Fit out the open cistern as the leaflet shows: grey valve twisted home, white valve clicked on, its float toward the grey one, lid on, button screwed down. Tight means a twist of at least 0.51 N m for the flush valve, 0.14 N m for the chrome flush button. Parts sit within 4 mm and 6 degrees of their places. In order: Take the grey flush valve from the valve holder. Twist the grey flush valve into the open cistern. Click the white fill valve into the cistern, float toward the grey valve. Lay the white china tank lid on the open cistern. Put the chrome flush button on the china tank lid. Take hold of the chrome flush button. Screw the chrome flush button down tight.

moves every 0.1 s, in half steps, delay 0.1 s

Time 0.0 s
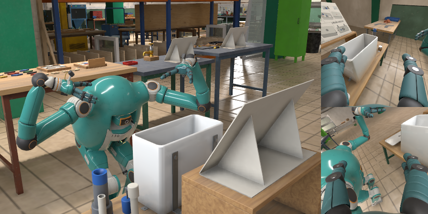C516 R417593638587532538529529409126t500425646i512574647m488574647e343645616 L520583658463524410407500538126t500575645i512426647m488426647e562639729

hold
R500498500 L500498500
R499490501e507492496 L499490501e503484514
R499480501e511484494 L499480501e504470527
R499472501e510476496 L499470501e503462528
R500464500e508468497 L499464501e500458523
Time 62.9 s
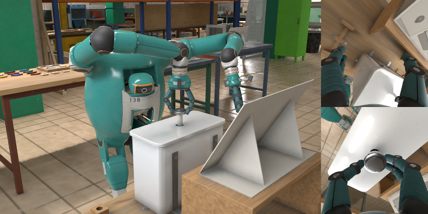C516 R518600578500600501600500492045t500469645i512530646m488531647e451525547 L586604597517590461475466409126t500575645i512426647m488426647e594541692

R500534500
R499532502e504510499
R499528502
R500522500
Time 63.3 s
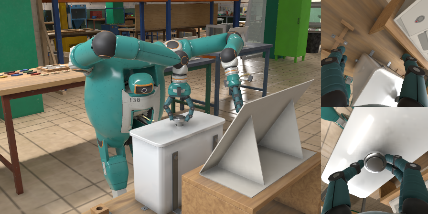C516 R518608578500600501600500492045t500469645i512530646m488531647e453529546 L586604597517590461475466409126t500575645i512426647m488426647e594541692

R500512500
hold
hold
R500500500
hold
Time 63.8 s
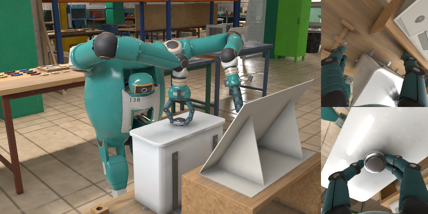C516 R518610578500600501600500492044t500469645i512531646m488531646e453530546 L586604597517590461475466409126t500575645i512426647m488426647e594541692

hold
hold
R500500500
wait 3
R500502500500528500500
R499506497501558498500
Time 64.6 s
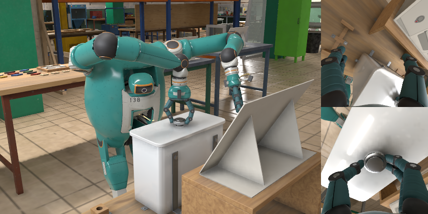C516 R518610578500600501599500490044t500469645i512530646m488531646e453530546 L586604597517590461475466409126t500575645i512426647m488426647e594541692

R499506497501582498500
R501506498500600500500e504484508
R500506500500606500500
R500506500500608500500
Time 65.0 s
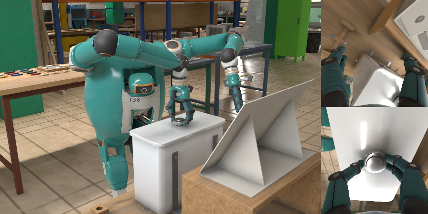C516 R518610578500600501573501431044t500469645i512530646m488531646e454527547 L586604597517590461475466409126t500575645i512426647m488426647e594541692

R500506500500608500500
R500506500500608500500e506478513
R500504500500608500500
R500504500500608500500
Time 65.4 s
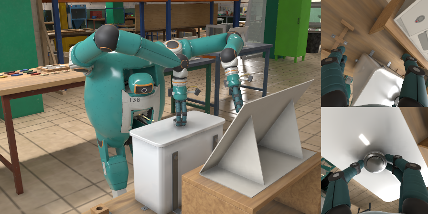C516 R518610578500600501501501400044t500469645i512530646m488531646e455523549 L586604597517590461475466409126t500575645i512426647m488426647e594541692

R500506500500608500500
R500504500500608500500e511476518
R500504500499608502500
R500506500499608502500
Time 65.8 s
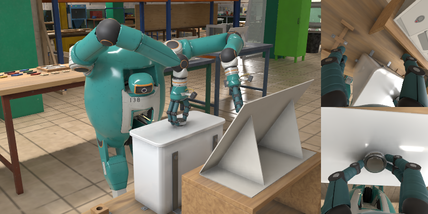C516 R518610578501600501428501431044t500469645i512530646m488531646e456518552 L586604597517590461475466409126t500575645i512426647m488426647e594541692

R500504500500606500500
R500504500500608500500e511472525
R500504500500606500500
R502504501500608500500
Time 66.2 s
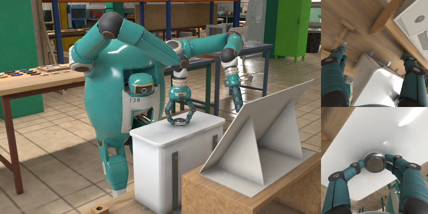C516 R518610578500600501400500505044t500469645i512531646m488531646e457513556 L586604597517590461475466409126t500575645i512426647m488426647e594541692

R502504501500608500500
R500504500502608501500e514472534
R502504501502608501500
R502504501500606500500
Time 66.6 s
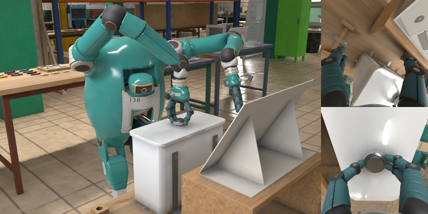C516 R518611578500600501442500582044t500469645i512531646m488531646e460505565 L586603597517590461475466409126t500575645i512426647m488426647e593541692

R502504501500608500500
R502504501502608501500
R501504503502606501500
R501504503500604500500
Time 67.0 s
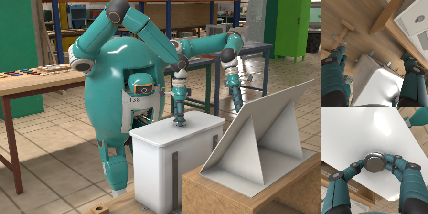C516 R518611577500600501509499600044t500469645i512531646m488531646e463501571 L586604597517590461475466409126t500575645i512426647m488426647e594541692

R501504503500586500500
R502504501501562498500
R502504501503532499500
R504504501502510501500
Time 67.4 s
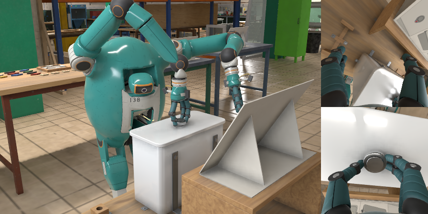C516 R518611577500600500561500579044t500469645i512530646m488531646e465498578 L586604597517590461475466409126t500575645i512426647m488426647e594541692

hold
hold
R500500500500500500500
hold
hold
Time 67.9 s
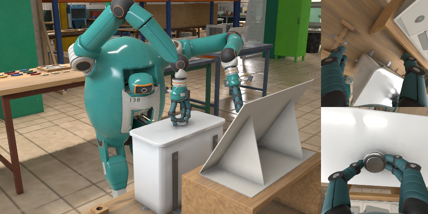C516 R518611577499600500563500578044t500469645i512530646m488531646e466498579 L586604597517590461475466409126t500575645i512426647m488426647e594541692

hold
R502502501501498498500t500516496i500486497m500486497
R504504501501496498500t500507499i500494499m500494499
R502498501501492498500t500499500i500501500m500501500
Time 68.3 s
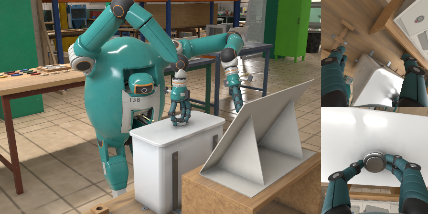C516 R518611577500600500562500578045t500469645i512530646m488531646e466498579 L586603597517590461475466409126t500575645i512426647m488426647e594541692

R502494501500484500500t500499500i500502500m500502500
R502494501500460500500t500498500i500503500m500503500
R502496501500432500500t500497500i500504500m500504500
R501500498500412500500t500495500i500505500m500505500
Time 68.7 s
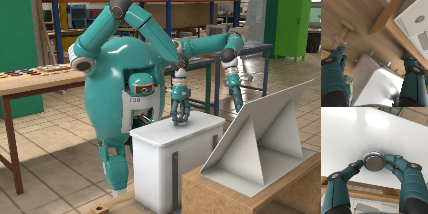C516 R518610578500600500542500591051t500465645i512533646m488533647e465498577 L586604597517590461475466409126t500575645i512426647m488426647e594541692

R501502498500402500500
R501500498500398500500i500503500m500503500
R500500500500398500500
R500502500500396500500
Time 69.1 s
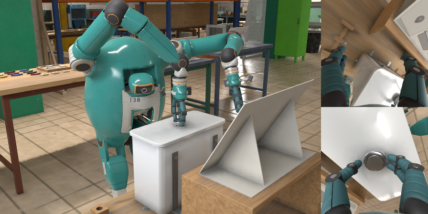C516 R518610577500600501470499595059t500461645i512537646m488537647e461502568 L586604597517590461475466409126t500575645i512426647m488426647e594541692

R500502500500398500500
R502500501500398500500
R502500501498396499500
R499502502498396499500
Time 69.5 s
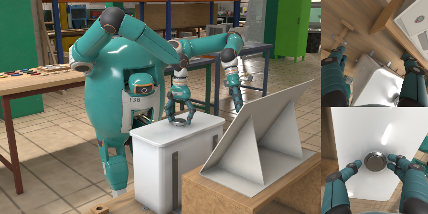C516 R519610578500600501411500546060t500461645i512538646m488538647e458509560 L586604597517590461475466409126t500575645i512426647m488426647e594541692

R499500502500396500500e494524479
R499500502499396502500
R499502502500396500500
R499500502500396500500
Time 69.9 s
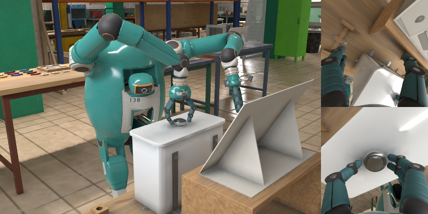C516 R519610578500600501408500460060t500461645i512538646m488538647e456516554 L586604597517590461475466409126t500575645i512426647m488426647e594541692

R498500499500396500500e494522486
R500500500500398500500
R499502502500396500500
R497502501500396500500
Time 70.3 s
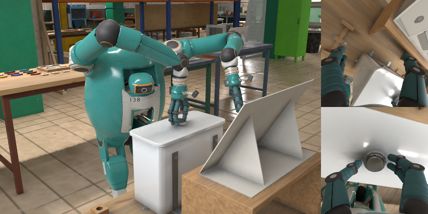C516 R518610578500600501465501406060t500461645i512538646m488538647e455521551 L586604597517590461475466409126t500575645i512426647m488426647e593541692

R498500499500400500500e497516491
R498500499500418500500
R500500500500442500500
R500500500500470500500
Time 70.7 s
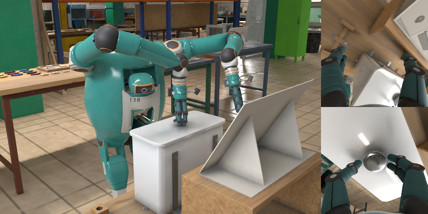C516 R518610578500600501521501402060t500461645i512538646m488538647e454524549 L586604597517590461475466409126t500575645i512426647m488426647e594541692

R500500500500490500500
hold
hold
Rt500508500i500492500m500492500
R501500498500502500500t500512500i500488500m500488500
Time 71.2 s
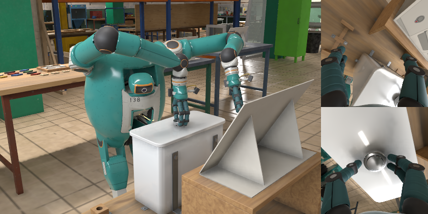C516 R518610578500600501530501405059t500461645i512538646m488538647e454525548 L586604597517590461475466409126t500575645i512426647m488426647e594541692

R501500498500504500500t500512500i500488500m500488500
R500500500500508500500t500505500m500492500
R500502500500530500500t500507499i500496499m500496499
R499502502500556500500t500515496i500491497m500490497
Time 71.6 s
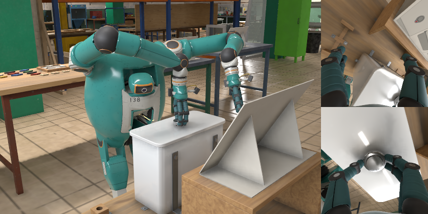C516 R518610578501600501524501403046t500468646i512530647m488530647e454524548 L586604597517590461475466409126t500575645i512426647m488426647e594541692

R501502503500582500500t500521494i500486496m500486496e507482511
R502502501500600500500t500520494
R503500499500604500500t500521494i500484496m500483496
R503500499500606500500e507476517
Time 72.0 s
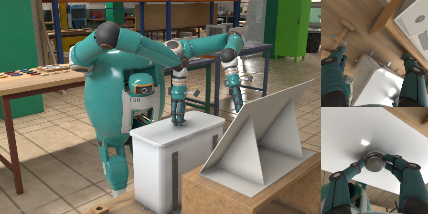C516 R518610578500600501452501412044t500469645i512530647m488530647e455520551 L586604597517590461475466409126t500575645i512426647m488426647e594541692

R503500499500608500500
R503500499500608500500
R501500498500608500500e506474519
R501500498500606500500
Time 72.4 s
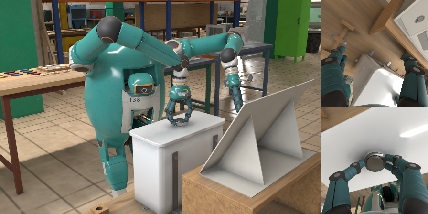C516 R518610578500600501406500466044t500469645i512530647m488530647e456516554 L586604597517590461475466409126t500575645i512426647m488426647e594541692

R501500498500606500500
R501500498500606500500
R501500498500604500500e512472529
R501500498500606500500
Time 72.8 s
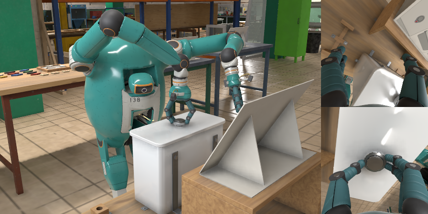C516 R518610578500600501410499544044t500470645i512530647m488530647e458511558 L586604597517590461475466409126t500575645i512426647m488426647e594541692

R500500500500608500500
R500500500500608500500
R500500500500606500500
R500500500500606500500
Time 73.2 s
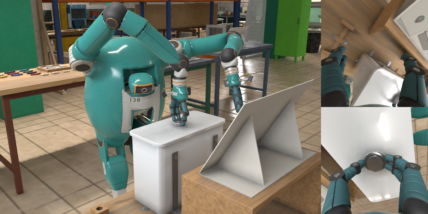C516 R518610578500600501470499595044t500470645i512530647m488530647e460505565 L586604597517590461475466409126t500575645i512426647m488426647e594541692

R499500502500608500500
R499500502500606500500
R501500503500606500500
R501500503500602500500
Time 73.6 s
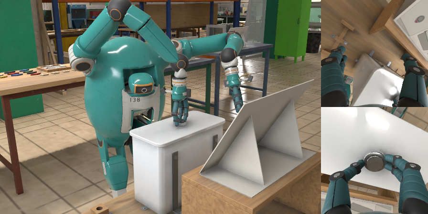C516 R518610577500600501548500587044t500469645i512530647m488530647e463500574 L586604597517590461475466409126t500575645i512426647m488426647e594541692

R501500503500584500500
R501500503500560500500
R501500503503532499500
hold
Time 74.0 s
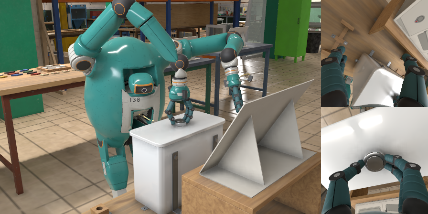C516 R518610577500600500588500548044t500469645i512530646m488530647e467497582 L586604597517590461475466409126t500575645i512426647m488426647e594541692

R501500503500500500500
hold
hold
Rt500516495i500488497m500488497
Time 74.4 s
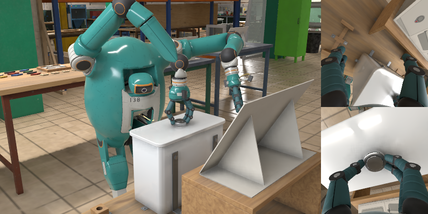C516 R518610577500600500589500546044t500469645i512530646m488530647e467496582 L586604597517590461475466409126t500575645i512426647m488426647e594541692

R501500503500496500500t500505499i500496499m500496499
R501500503500490500500t500499500i500501500m500501500
R501500503500482500500t500498500i500502500m500502500
R500500500502458501500t500498500i500504500m500504500
R501500498500432500500t500497500i500505500m500505500
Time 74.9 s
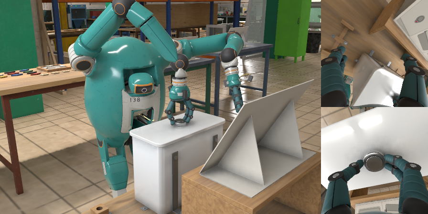C516 R518610578500600500585500552048t500466646i512531647m488531647e467497582 L586604597517590461475466409126t500575645i512426647m488426647e594541692

R501500498500412500500t500495500i500506500m500506500
R501500498500402500500t500495500
R501502498500398500500t500497500
R501502498500400500500t500499500
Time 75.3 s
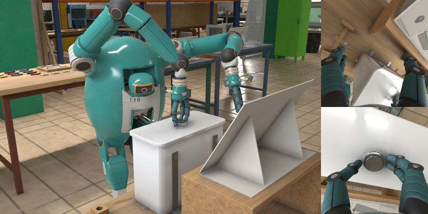C516 R518610578500600501539499592058t500461646i512537647m488537647e464500574 L586604597517590461475466409126t500575645i512426647m488426647e594541692

R501500498500398500500
R500500500500398500500
R502500501498398499500
R502500501498398499500
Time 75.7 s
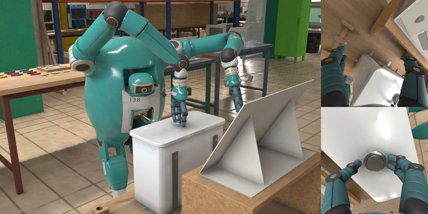C516 R518610578500600501463499593060t500460646i512538646m488538647e460505565 L586604597517590461475466409126t500575645i512426647m488426647e594541692

R499500502500398500500e490524474
R500500500500398500500
R500500500500398500500
R499502502500398500500
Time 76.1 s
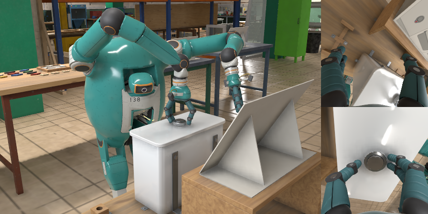C516 R519610578500600500409500541060t500460646i512538646m488538647e458510559 L586603597517590461475466409126t500575645i512426647m488426647e593541692

R500500500500398500500e494522481
R499500502500396500500
R499500502500396500500
R497500501500398500500
